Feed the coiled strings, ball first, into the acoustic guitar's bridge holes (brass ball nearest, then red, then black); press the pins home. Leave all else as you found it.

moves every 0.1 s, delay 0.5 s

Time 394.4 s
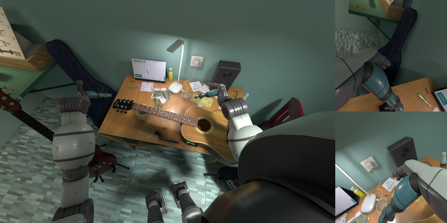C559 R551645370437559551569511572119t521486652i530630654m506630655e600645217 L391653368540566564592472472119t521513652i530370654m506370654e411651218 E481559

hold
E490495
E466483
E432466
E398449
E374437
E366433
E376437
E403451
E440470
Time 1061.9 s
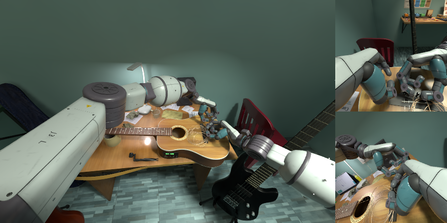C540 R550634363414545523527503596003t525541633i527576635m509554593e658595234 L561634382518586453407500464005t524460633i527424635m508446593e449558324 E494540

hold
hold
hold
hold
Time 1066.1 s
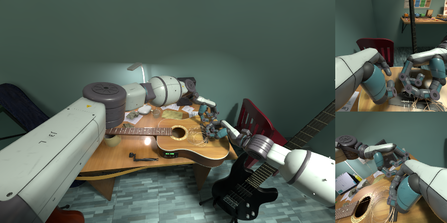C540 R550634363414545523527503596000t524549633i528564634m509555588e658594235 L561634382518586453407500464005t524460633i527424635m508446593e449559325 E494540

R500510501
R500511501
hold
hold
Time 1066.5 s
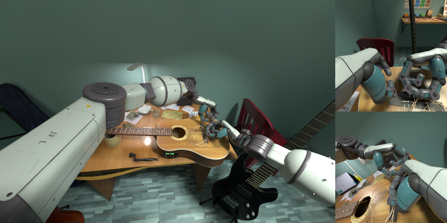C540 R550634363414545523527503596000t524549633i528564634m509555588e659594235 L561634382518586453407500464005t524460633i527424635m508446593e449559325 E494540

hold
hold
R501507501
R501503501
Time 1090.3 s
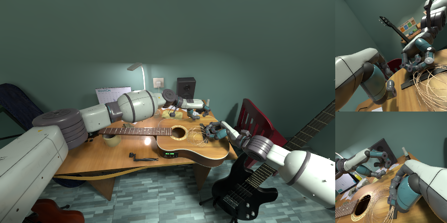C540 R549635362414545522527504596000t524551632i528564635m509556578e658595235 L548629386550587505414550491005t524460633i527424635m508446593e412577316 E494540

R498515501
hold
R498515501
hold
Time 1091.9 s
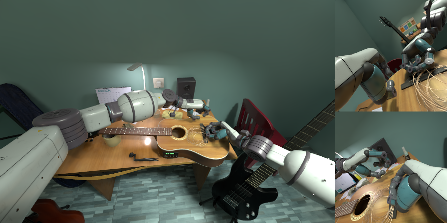C540 R549635362414546522527504596000t524551632i528564635m509556578e658594235 L548629386550587505414550491005t524460633i527424635m508446593e412577316 E494540

R501500500t505517491i504484489
Rt505518490i504482488
Rt504513494i502488493m500500501
Rt504512494i502489493m500500502
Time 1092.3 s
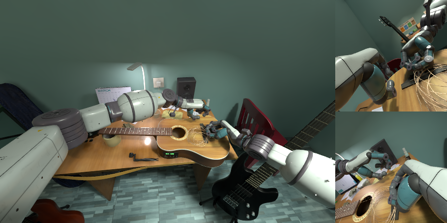C540 R549633362414545522527504596000t522551632i528564635m509556578e658594234 L548629386550587505414550491005t524460633i527424635m508446593e412576315 E494540

Rt504511494i502490493m500500503
R500500497t502506496i500494496m500501498
R500498492t502504497i500496497
R500498490t502503497i501497497
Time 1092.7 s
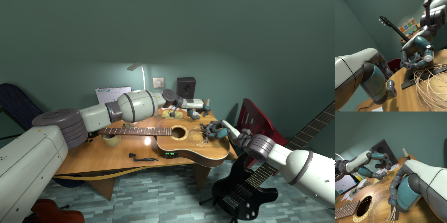C540 R549633362414545522527504596000t522551632i528564635m509556578e658594234 L548629386550587505414550491005t524460633i527424635m508446593e412576315 E494540

R500502494t501501499i500500499m500501497
R499506498t501498500i499502500m500500499
R499507501m500499503
R500506501m500498506
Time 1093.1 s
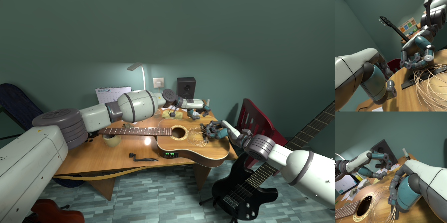C540 R549633361414545522527504596000t522551632i529564635m509556579e658594234 L548629385550587505414550491005t524460633i527424635m508446593e412576315 E494540

R500506500t501502499i501498499m500498507
R499506500t502510495i502489494m500499505
R499506500t503517491i503483489m500500501
R500506501t503518491i502483489m500501498
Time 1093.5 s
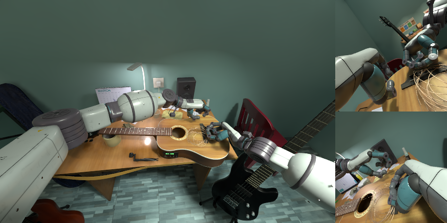C540 R549634359414545522527504596000t523550632i529566635m509557576e659594231 L548629386550587505414550491005t524460633i527424635m508446593e412576315 E494540

R500506501m500500497
Ri503484490m500501497
R500506501t503518491
Ri504483490m500501498
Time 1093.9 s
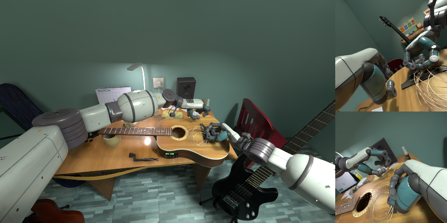C540 R549635359413545522527503596000t524550631i532564634m509555583e658596232 L548629386550587505414550491005t524460633i527424635m508446593e412576315 E494540

hold
Rt504519491
Ri504483489
hold
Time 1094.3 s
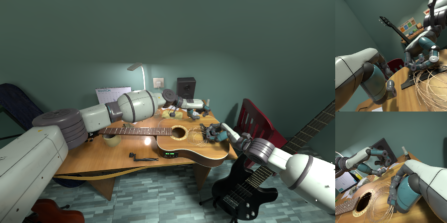C540 R549635359414545522527503596000t524551631i528564634m509555581e658596232 L548629386550587505414550491005t524460633i527424635m508446593e412577315 E494540

hold
R500508501
R499509502
R499510502
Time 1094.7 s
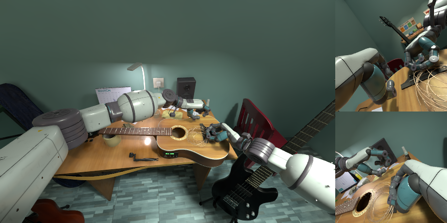C540 R549635359414545522527503596000t524551632i528563634m509556579e658596232 L548629386550587505414550491005t524460633i527424635m508446593e412577315 E494540

R499512502
R499513502
R499514502
hold
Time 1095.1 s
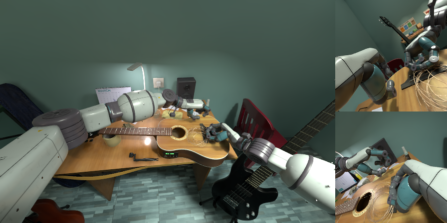C540 R549635359414545522527503596000t524551632i528563634m509556579e658596232 L548629386550587505414550491005t524460633i527424635m508446593e412577315 E494540

hold
hold
R499509501
R499504501
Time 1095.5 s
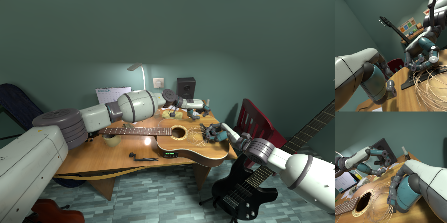C540 R549636360414545522527503596000t525551632i528563634m509556579e658596232 L548629386550587505414550491005t524460633i527424635m508446593e412577316 E494540

R499500501
R500495501e503493502
R505489504t503519490e506486505
R509484507e508480507
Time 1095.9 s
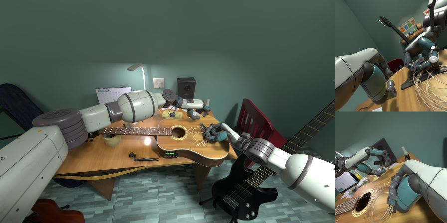C540 R549636360414545522527503596000t525550632i528563634m509556579e658596233 L548629386550587505414550491005t524460633i527424635m508446593e412577316 E494540

R513483510i504482488e509477508
R514484511e508476509
R510490508e506483506
Rt504512493i503489492m500500499e502494502
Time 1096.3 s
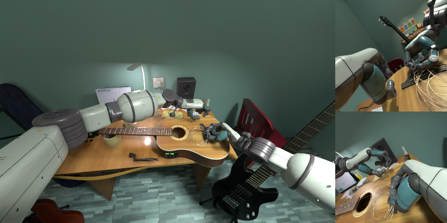C540 R549635359414545522527504596000t523551632i528564635m509556579e658594232 L548629385550587505414550491005t524460633i527424635m508446593e412576315 E494540

Rt503509495i502492495m500501497
Rt502505496i502495496
Rt502503498i502498498m500501497
R500492500t501499500i500501500m500499500 L500492499t500503500i499497500
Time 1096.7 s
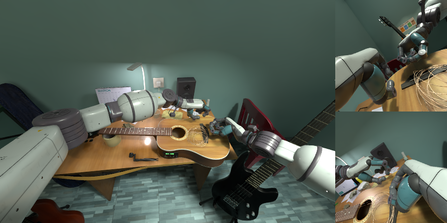C540 R554628363414545522527504596000t523551632i528564635m509556579e662586235 L548629386550587505414550491005t524460633i527424635m508446593e412576315 E494540

R501477499t499486507i497514506m500498506 L499477499t500507500i499493500
R504466497502498497500t498472510i495529509m500498509 L496464496499496500500t500510501i499490500
R508466494505495492500t496467510i494533509m500499511 L491463492499490501500t500511501i499489500
R510470493507492489500t499477505 L488468487498486501500t500511503i498489501
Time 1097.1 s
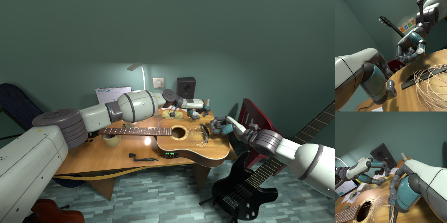C540 R555627364414545522527504596000t523551632i530564635m509557576e662584236 L548629386550587505414550491005t524460633i527424635m508446593e412576315 E494540

R511476493507492488500t500489502m499500508 L487472487498485501500t497511506i497489506e474440499
R511479493507493489500i499502500m499500506 L488475487498486500500t497509508i498494507e483432499
R511481493507493490500 L490477488499488500500i498495507
R511482494506494491500t501501500i500499500m500500502 L490477489499488500500
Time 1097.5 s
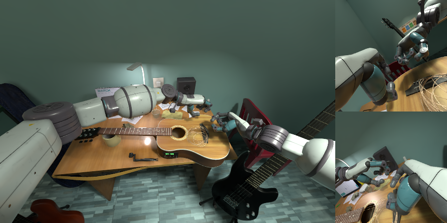C540 R556618363414547522525501597017t522533640i526585642m509555582e664578235 L547619384549587506414550488016t524468634i526416635m508446593e409570316 E494540

R510482494505494491500i500499500 L491479489498489501500
R510481493506493491500 L489477488498488501500t500501501e520414490
R511478492507492489500 L488475488498486501500t501501500e522418485
R513477491508492488500t500501500i499499499 L486472486499484502500t501501500e521422480
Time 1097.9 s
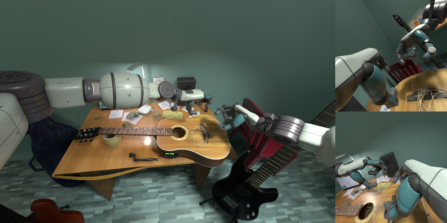C540 R561609360421558519515488598041t521516643i523600645m508555592e669557237 L542608380547587514418549469035t521480641i523404642m508446593e400546316 E494540

R513476489508492487500 L486472485498484502500e520432478
R514474490508492487500i500499500 L489477489499488502500e515451482
R513475490508492487500 L495490494
R509483494505494491500
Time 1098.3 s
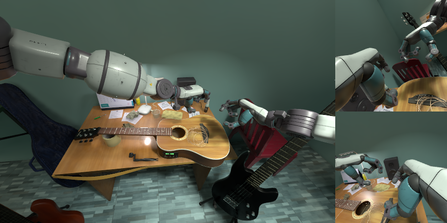C540 R565602358427566518504478598040t522517643i523600645m508555593e670538237 L538599375545587519425548455037t521482643i522402644m508446593e403514313 E494540

R504492499502497496500
R501500501500499499500
hold
hold
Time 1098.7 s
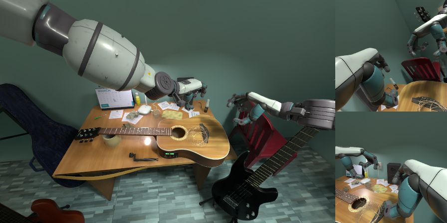C540 R571592354438576519488467594038t522518643i522599645m508555593e668518235 L532589372539588526435547440038t522482643i522402644m508446593e408488306 E494540

hold
hold
hold
hold
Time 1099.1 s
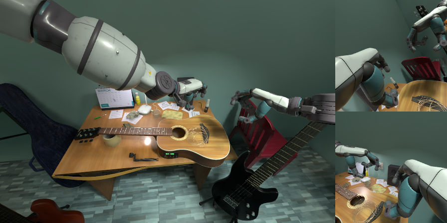C540 R573589353442579519482465592038t522518643i523598645m508555593e666509232 L532589371539589526434546440038t522482643i522402644m508446593e410486305 E494540

hold
hold
L500500500
hold
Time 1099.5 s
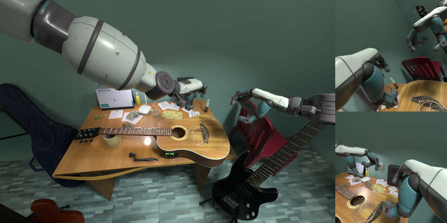C540 R573589353442579519482465592038t522518643i523598645m508555593e666509232 L532589371538589526434546441038t522482643i522402644m508446593e410486305 E494540

hold
hold
hold
hold
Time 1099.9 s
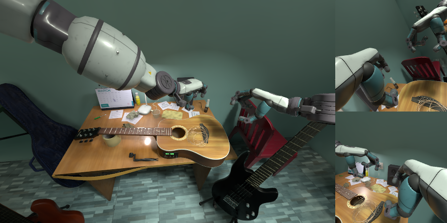C540 R573589353442579519482465592038t522518643i523598645m508555593e666509232 L532589371538589526434546441038t522482643i522402644m508446593e410486305 E494540

hold
hold
hold
hold
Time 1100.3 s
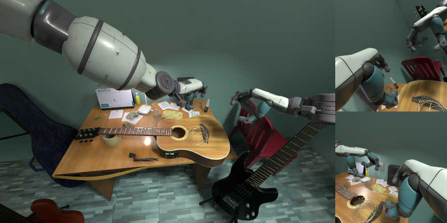C540 R573589353442579519482465592038t522518643i523598645m508555593e666509232 L532589371538589526434546441038t522482643i522402644m508446593e410486305 E494540

done
